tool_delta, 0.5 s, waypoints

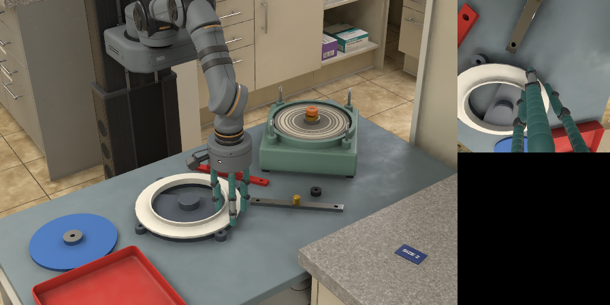R -24 962 1282, 0 100 0, 90 0 -44, 51. Base. Camera 993, -2 53 85, 100 3 0

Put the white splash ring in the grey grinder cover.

R501500502500501499514
